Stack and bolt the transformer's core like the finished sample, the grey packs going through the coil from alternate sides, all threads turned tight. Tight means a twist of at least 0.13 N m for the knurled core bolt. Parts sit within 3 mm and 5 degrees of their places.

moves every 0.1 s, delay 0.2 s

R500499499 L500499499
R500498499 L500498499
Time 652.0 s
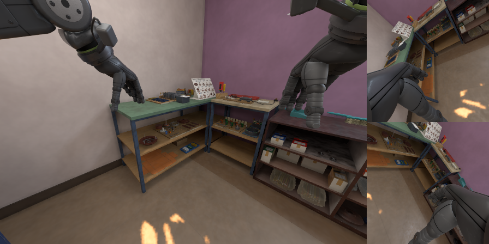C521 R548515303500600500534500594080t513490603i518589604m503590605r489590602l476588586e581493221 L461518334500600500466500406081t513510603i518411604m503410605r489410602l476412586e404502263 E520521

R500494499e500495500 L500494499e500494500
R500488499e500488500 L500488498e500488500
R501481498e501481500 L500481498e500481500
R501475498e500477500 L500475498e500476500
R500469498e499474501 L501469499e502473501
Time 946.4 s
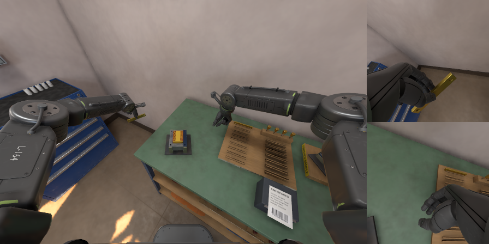C546 R544621364455587481569547554014t512526605i520552606m505553606r492534556l483533550e591550300 L425632391505600499540497408001t512467604i520453605m505454606r492466548l482466543e409556303 E500546

R559506525511485486500
R559506525510485486500
R558505525510485486500
R556505523510485487500
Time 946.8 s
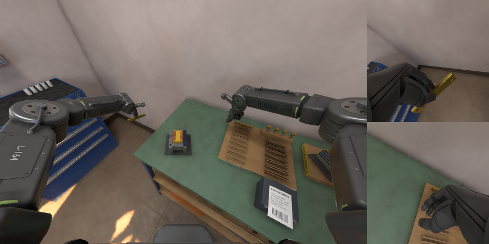C546 R562623372471594485565532569014t512526605i520552606m505553606r492534556l483533550e595551297 L425632391505600499540497408001t512467604i520453605m505454606r492466548l482466543e409556303 E500546

R552506522510486488500
R546505519509488489500
R538504515507491491500e497506502
R528502511506493493500e497505502
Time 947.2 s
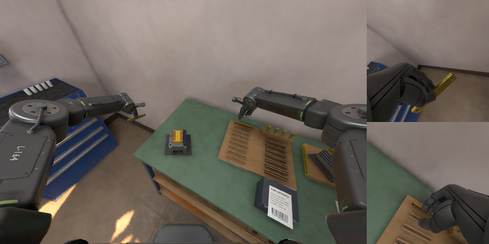C546 R582625381488599491555514582014t512526605i520552606m505553606r492534556l483533550e597554296 L425632391505600499540497408001t512467604i520453605m505454606r492466548l482466543e409556303 E500546

R519501508505495495500
R511500504
hold
hold
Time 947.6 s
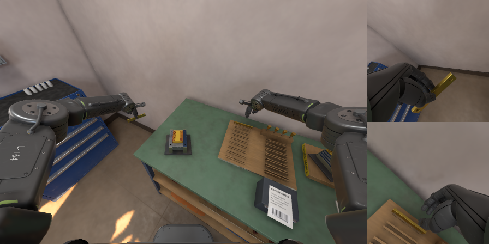C546 R594626387498600498547503588014t512526605i520552606m505553606r492534556l483533550e597556296 L425632391505600499540497408001t512467604i520453605m505454606r492466548l482466543e409556303 E500546

hold
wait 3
R498499498
hold
R498499498
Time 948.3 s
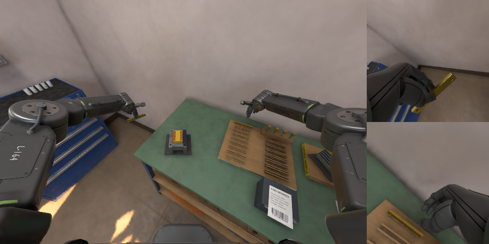C546 R597626388500600500545500589014t512526605i520552606m505553606r492534556l483533550e597557296 L425632391505600499540497408001t512467604i520453605m505454606r492466548l482466543e409556303 E500546

hold
hold
R500506498
R500514498501500499500
R501525498
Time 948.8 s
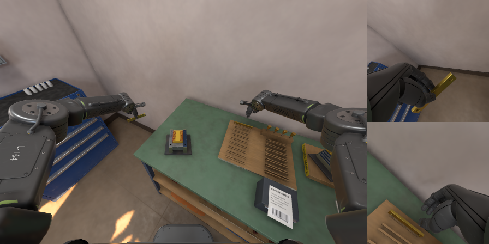C546 R596626388500600500545500589014t512526605i520552606m505553606r492534556l483533550e597556296 L425632391505600499540497408001t512467604i520453605m505454606r492466548l482466543e409556303 E500546

R501531498502499499500
R500534498502499499500
R500531498
R500526498502500499500
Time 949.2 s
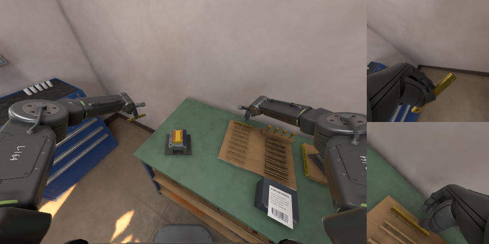C546 R597633388501600501545499589014t512526605i520552606m505553606r492534556l483533550e596560296 L425632391505600499540497408001t512467604i520453605m505454606r492466548l482466543e409556303 E500546

R499520498
R499515498
R500512498
R500507498
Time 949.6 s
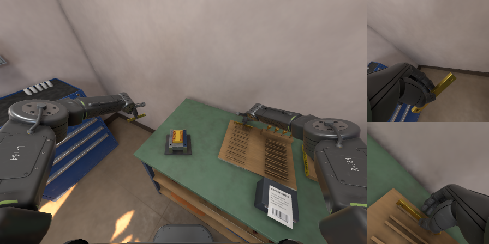C546 R597643388502600503545497589014t512526605i520552606m505553606r492534556l483533550e593566297 L425632391505600499540497408001t512467604i520453605m505454606r492466548l482466543e409556303 E500546

hold
hold
hold
Rt501504500i500497500m500497500 L506498495499498499500t502486495i498509497r500499499l500499499
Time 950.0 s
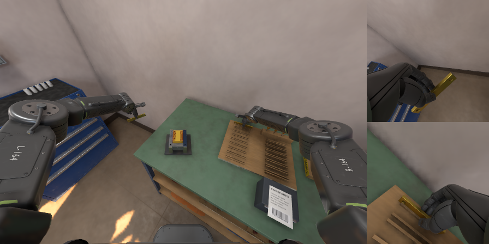C546 R597647388502600503545496589014t512526605i520552606m505553606r492534556l483533550e592569298 L425632391505600499540497408001t512467604i520453605m505454606r492466548l482466543e409556303 E500546

Rt501506500i500494500m500494500 L513498491498496497500
L523497485497493495500
Rt500505500i500494500m500494500 L530496481496490493500
Rt500501500m500494500 L535496476494487491500
Rt500504499i500497499m500498499 L538496474492485490500
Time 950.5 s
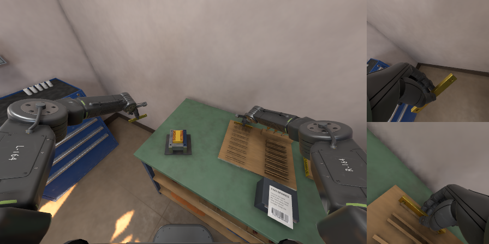C546 R597647388502600503545496589005t513531605i520548606m505548606r492534556l483533550e592569298 L428632389508600497543494410001t512468605i519454606m505454606r492465547l482465543e409555303 E500546

Rt501510496i499495497m500496497r500500499l500500499 L538497472491484489500e507495504
Rt502516494i498493497m499494496r500500497l500500498e496501502 L537497472491483488500e507496504
Rt502516494i498492497m499493496 L533498473491483488500e505498502
R499498498t501516494l501500498 L529498474491482487500e503500501
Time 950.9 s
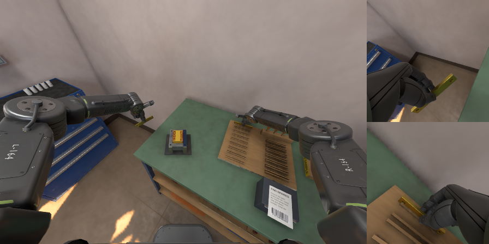C546 R597647388502600503545496589003t513531605i520546606m506546606r492534556l483533550e592569298 L439631382517598493554484417001t512468605i519454606m505454606r492465547l482465543e410553304 E500546

R499492498r500500498l501500498 L524499476491482487500
R499485498r500500498 L521499477491482487500
R499475498 L518500478491482488500
R497469497499501501500r500500498l500500498e507481499 L516500478491483488500
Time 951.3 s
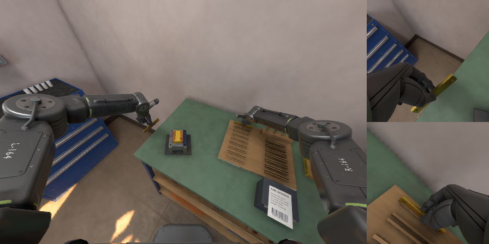C546 R597647388502600503545496589001t513532604i520546606m505546605r492534552l483533547e591569298 L452630372535593488567466435001t512468605i519454606m505454606r492465547l482465543e410552304 E500546

R492470495497505504500 L514500479491483487500
R484476492495510508500 L513500480491483487500
R476484490493514511500t502516494r500501498l500501499 L511501481490483487500
R470490488492516512500 L510501481490483488500
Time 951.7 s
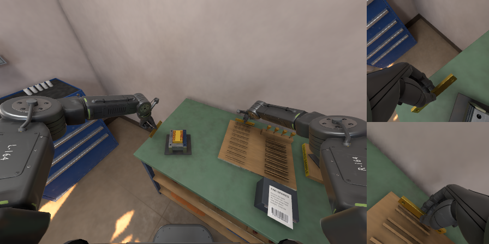C546 R596638387501600502546498589001t512532604i520546606m505546605r492533550l483533545e594562297 L458630365550585487573450454001t512468605i519454606m505454606r492465547l482465543e409553303 E500546

R464494486491517513500 L511501482491483488500
R460495484491518513500 L512499483492484489500e495504497
R455494482491518514500r499501499l500501499 L513499484493486490500e497502498
R453494480492518513500 L514498486494489491500
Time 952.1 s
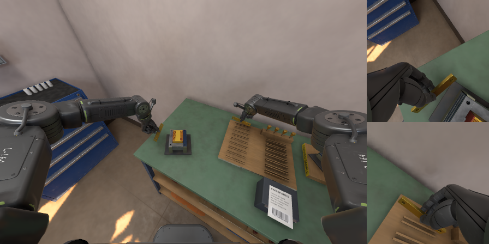C546 R587634384487599495560512579001t512532604i520546606m505546605r492534548l482534544e594560298 L463630359565576490572435475001t512468605i519454606m505454606r492465547l482465543e406556301 E500546

R449495479492518513500 L514499488495492493500
R446496478491519513500 L512498491496495495500
R443496477491519513500e487498508 L508498494
R441496476491519513500e485498510 L504499497499499499500
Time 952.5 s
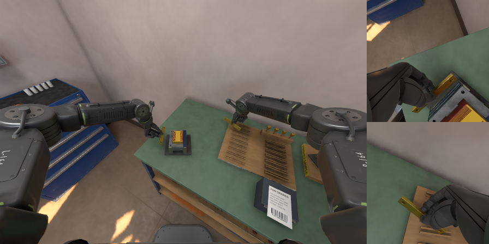C546 R571634378470595490572529563001t512532604i520546606m505546605r491535548l482535543e592559299 L468631355573568495567427490001t512468605i519454606m505454606r492465547l482465543e405557301 E500546

R440496475491518513500 Le503500502
R438496473491518513500
R437496472492519513500t503515494i498491496r500501499
R437498471492519513500 Lt501485494i499508496m500506497r499499500
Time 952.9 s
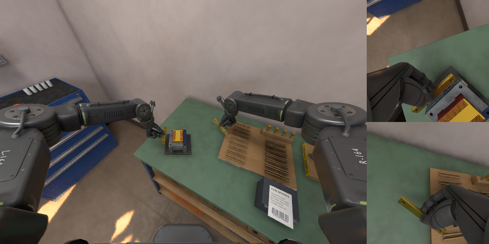C546 R551631370454588490578546542001t512532604i520546606m505546605r491535548l482535543e588556302 L470630353575566495566425494001t512468605i519454606m505454606r492465547l482465543e405557301 E500546

R440498472492518512500
R443498472492517512500
R451499475493515510500
R459499478495513509500
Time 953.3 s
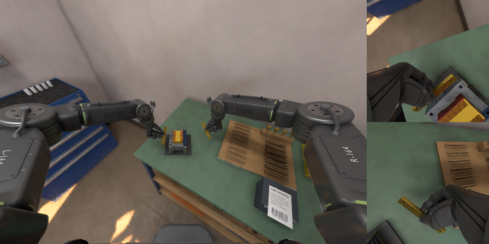C546 R529631362440580493577560520001t513532604i521545605m505546605r491536547l482535543e584558304 L470630354575566495566425494001t512467604i520454605m506453606r491464547l482465543e405557301 E500546

R471499483496510507500
R480499488497507505500e493502503
R489499493 Li498507497m499508496
hold
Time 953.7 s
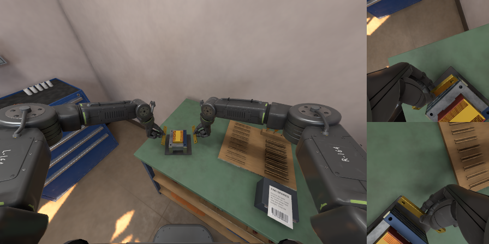C546 R514630354431572499572569503001t513532604i521546605m505546605r491536547l482535543e581561305 L470630354575566495566425494001t512467604i520454605m506453606r491464547l482465543e405557301 E500546

hold
hold
hold
hold
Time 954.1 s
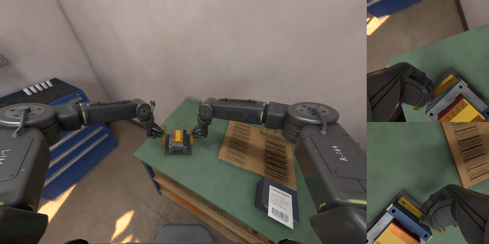C546 R511630353429571500571571500001t513532604i521546605m505546605r491536547l482535543e580560306 L470630354575566495566425494001t512467604i520454605m506453606r491464547l482465543e405557301 E500546

hold
R502500499 L499499499
hold
Lt503486494
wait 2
L501499499496498500500
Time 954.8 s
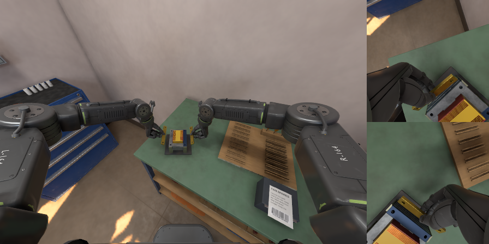C546 R511630353429571500571571500001t513532604i521546605m505546605r491536547l482535543e580560306 L470630354575566495566425494001t512467604i520454605m506453606r491464547l482465543e405557301 E500546

L501499499492497499500
L502499500489497499500
L502499500490497499500
L501499500493498499500
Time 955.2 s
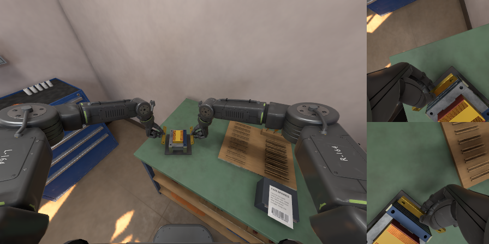C546 R511630353429571500571571500001t513532604i521546605m505546605r491536547l482535543e580560306 L470630354575565493565424499001t513467604i520454605m506453606r491464547l482465543e406557301 E500546

L501499499
hold
hold
hold
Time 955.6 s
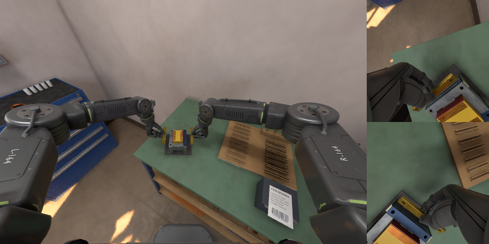C546 R511630353429571500571571500001t513532604i521546605m505546605r491536547l482535543e580560305 L470630354576564489565424507001t513467604i520454605m506453606r491464547l482465543e408558303 E500546

R499499499 L501499499
R497500499500501500500 L503500499
R495500499499501499500 L505501499
R493500499 L506501498501501501500
R493500499499501498500 L506501498
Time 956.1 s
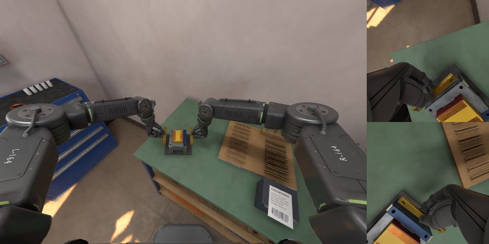C546 R511630353429571500571571499001t513532604i521546605m505546605r491536547l482535543e579560306 L471630354576564489565424507001t513467604i520454605m506453606r491464547l482465543e409558303 E500546

R493500499 L507501498
R494501499 L507501499
R493501499499501499500 L507501499
R493501499499501498500 L506501499501501500500
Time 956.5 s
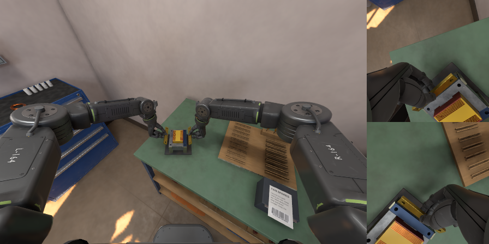C546 R508631353431572500572569498001t513532604i521546605m505546605r491536547l482535543e577560307 L473631354576565489565424505001t513467604i520454605m506453606r491464547l482465543e410559303 E500546

R493500499 L506501499
R493500499 L506501498501501501500
R494500499500500499500 L506501498
R495501499 L507501498
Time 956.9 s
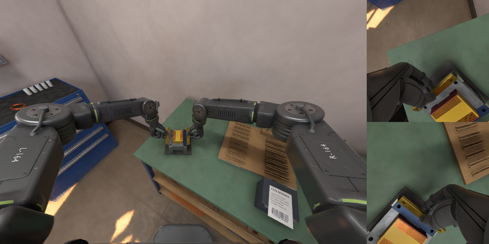C546 R506631353432573500573568496001t513532604i521546605m505546605r491536547l482535543e574561308 L475631354576565489565424505001t513467604i520454605m506453606r491464547l482465543e411559304 E500546

R495501499499501499500 L507501499
R494501499 L506501499
R494501499i497490496 L505501499
R495501498 L505501498
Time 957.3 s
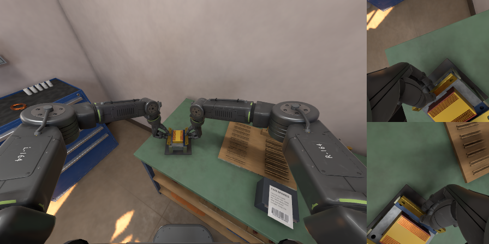C546 R504632354433574500574567496001t513532604i521546605m505546605r491536547l482535543e571561308 L477632354575565489566425504001t513467604i520454605m506453606r491464547l482465543e413560305 E500546

R496501498 L505501498
R497501498 L505501498
R498500499
hold
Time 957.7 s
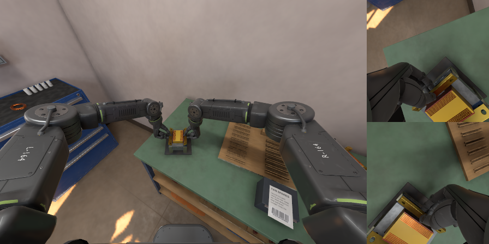C546 R502633353433574500574567495001t513532604i520545605m505546605r491536547l482535543e570562309 L479633354575565489566425504001t513467604i520454605m506453606r491464547l482465543e414560305 E500546

hold
hold
Rt501508497i498495498m500496498 Lt501493498i499503499m499504498
R501498498t500499500i500499500m500499500 L499497499t501500500i500501500m500501500
R502497498i500501500m500501500 L498496499t500501500i500499500m500499500
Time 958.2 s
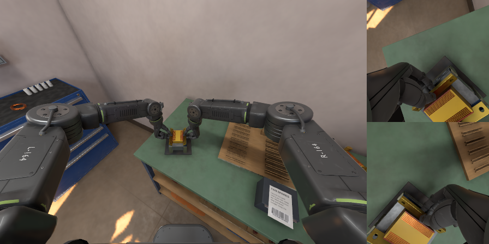C546 R502633354433574500574567495001t513532604i520546605m505546605r491536547l482535543e569562309 L480633354575565489566425504001t513467604i520454605m506453606r491464547l482465543e415560306 E500546

R502495499t500498500i500501500m500502500 L498495499t500501500i500499500m500498500
R502495499t500498500i500502500m500502500 L498496498t500501500i500498500m500497500
R503496499501499501500t500498500i500502500m500503500 L498496498501500500500t500502500i500497500m500497500
R504498499501499503500t500496500i500505500m500504500r500500502l500500502 L497497498502499500500t500503500i500496500m500497500
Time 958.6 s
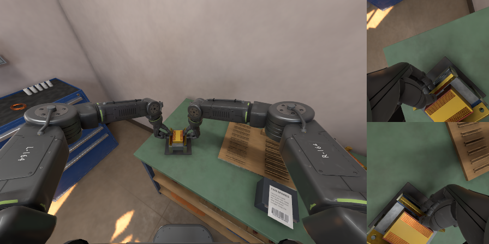C546 R502632354433574500574567495006t513530605i520548606m505549606r491536547l482535543e569562309 L479632354575565489566425504006t513470605i520452605m506451606r491464547l482465543e414560305 E500546

R505499499502499505500t500497500r500499503l500499503 L497498499504498499500
R505500499502499506500r500498506l500498505 L496500499505498499500
R505501499502499507500 L496500498505497499500
R505502499502498507500m500500499r500500503l500500502 L496500498505497498500
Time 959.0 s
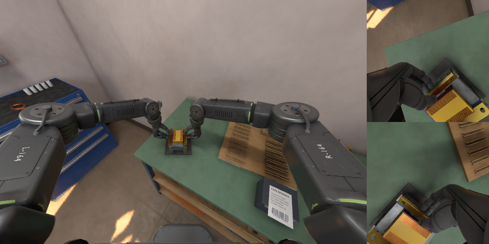C546 R503632354431572500572569496013t513527605i520552606m505552606r492535549l482535544e572562308 L478632354575565491566425503011t513472605i520448605m506448606r491464547l482465543e413559305 E500546

R505502499502498508500r500500502l500500501 L496501498505497497500e492497496
R505501498502499509500r500500502l500500501 L496501499504498495500i500501500m500499500r500501502l500501502e491501495
R505501498501499510500 L496501499503499493500t500501500m500499499r500502503l500501503
R505502499500500511500l501500501 L496502499501500491500i499500500m500500499r500502505l501502504
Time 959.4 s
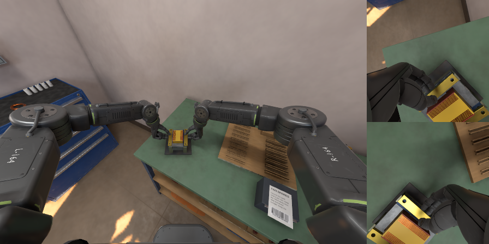C546 R504632354425566500566575500014t513526605i520553606m505553605r492534554l482533548e576564307 L477632354577564498564423500013t513473605i520447605m506448606r491464547l482465543e409559303 E500546

R504502499500500511500r500500501 L496502499500500490500r500501503l501501504
R505502499500500511500l501500501e512509493 L496502499500500489500l500500503
R504501499500500512500l500500501e511509493 L496501499500500489500r500500502l500500502
R504501499500500510500 L498501498500500491500
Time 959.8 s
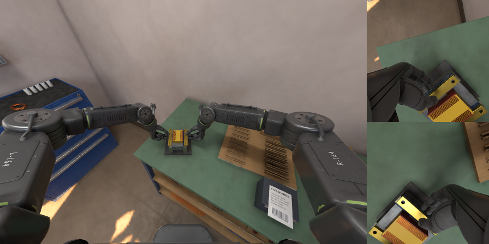C546 R506632354418557500557582500014t513526605i520553606m505553605r492534555l482533549e581567304 L476633354582557499557418500013t513473605i520448605m506447605r491466552l482467547e406561301 E500546

L501500499l500500501
R500500499 L504500499r500500502l500500501
R497499499 L506499499
R495499499 L506499499l501500501
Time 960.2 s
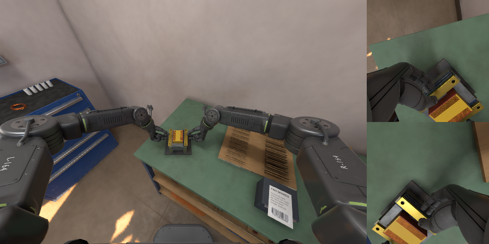C546 R507633354412547500547588500014t513526605i520553606m505553605r492534556l482533550e585569302 L475633354588548499548412500013t513473605i519448605m506447605r491466553l482467549e403564299 E500546

R494499498 L505499499
R495499498 L504499499
R496499498
R497499499 L502499498
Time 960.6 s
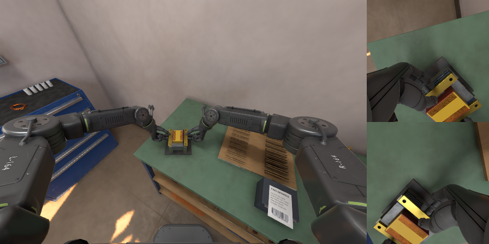C546 R505633354412547500547588500014t513526605i520553606m505553605r492534556l482533550e584569302 L477633354588547499547412500013t513473605i519448605m506447605r491466555l482467550e404564299 E500546

hold
L501499499
hold
hold
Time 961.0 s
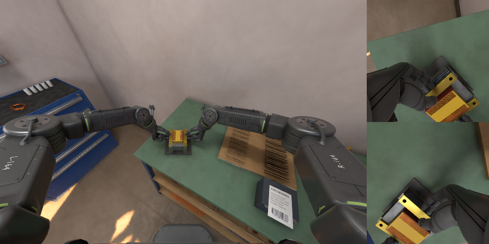C546 R504633354412547500547588500014t513526605i520553606m505553605r492534556l482533550e583569302 L478633354588547499547412500013t513473605i520448605m506447605r491466555l482467550e404564300 E500546

hold
R501500499
R503500499 L499499498
R505500499 L497499498
R507499499 L495499498501499499500
R507499499 L495500499
L495500499
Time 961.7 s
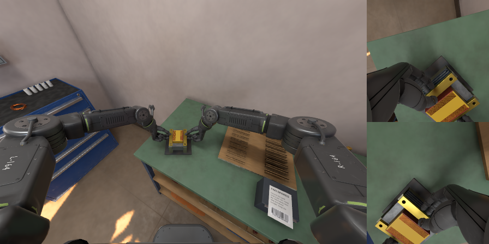C546 R505633354412547500547588500014t513526605i520553606m505553605r492534556l482533550e584569302 L477633354588547499547412500013t513473605i519448605m506447605r491466555l482467550e404564299 E500546

L496500499
L499499499
L503499498
R498499498 L505499498
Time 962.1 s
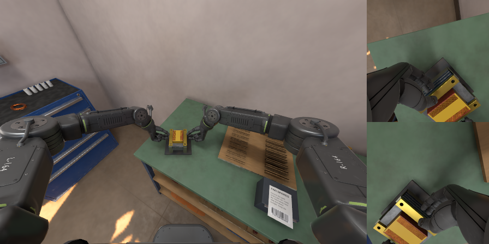C546 R506633354412547500547588500014t513526605i520553606m505553605r492534556l482533550e585569302 L476633354589546500546411500013t513473605i519448605m506447605r491466555l482467550e402565299 E500546

R496499498 L506499498
R494499499 L505499499
R495500499 L504499499
R496500499 L503500499
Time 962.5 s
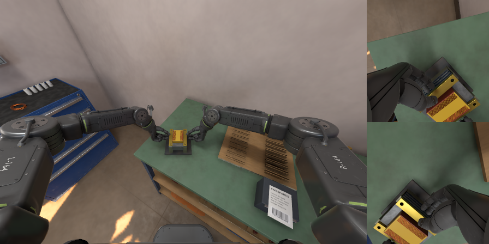C546 R506633354412547500547588500014t513526605i520553606m505553605r492534556l482533550e584569302 L477633354589546500546411500013t513473605i519448605m506447605r491466555l482467550e403565299 E500546

R497500499 L503500499
R498499499
hold
Lm499500500
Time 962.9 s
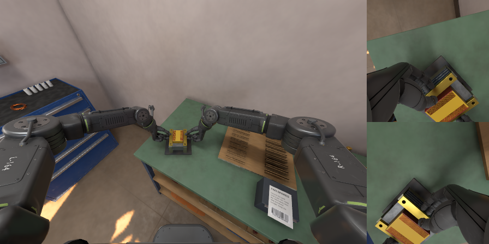C546 R504633354412547500547588500014t513526605i520553606m505553605r492534556l482533550e583570302 L478633354589546500546411500013t513473605i519448605m506447605r491466555l482467550e404565299 E500546

hold
Li501500500
hold
R503498498500501500500 L497498499
R509497498 L491496499
R517492498500501499500 L484492499500500502500
R523486499500500497500 L478486499500501504500
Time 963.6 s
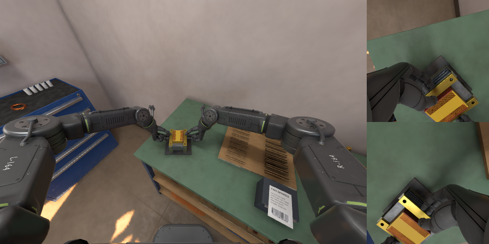C546 R504633354412547500547588500014t513526605i520553606m505553605r492534556l482533550e583570302 L478633354589546500546411500013t513473605i520447605m505447605r491466555l482467550e404565299 E500546

R524479499500500494500 L476480499500501507500
R522474499500500491500 L477475499500500509500e494478499
R517475498500500491500e505477501 L481475499499500510500
R513479499500500492500e501482502 L487478498499500508500
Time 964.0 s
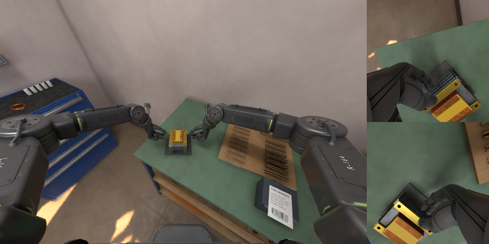C546 R511629354413550501550587500014t513526605i520553606m505553605r492534556l482533550e588567301 L471629354587550500550413499013t513473605i520447605m505447605r491466555l482467550e400562297 E500546

R509485499500500495500e498486503 L492484499500500506500
Re498494502
hold
R500499499500500499500
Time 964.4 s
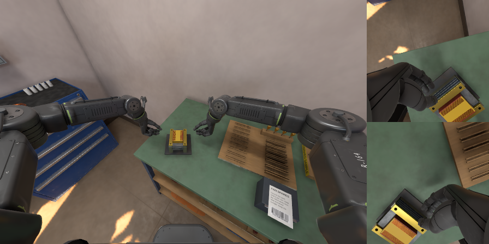C546 R516622354418558501558582500014t513526605i520553606m505553605r492534556l482533550e590560301 L466622354582558500558418500013t513473605i520447605m505447605r491466555l482467550e399555297 E500546

hold
hold
hold
Lt499504501i499495501m500503498
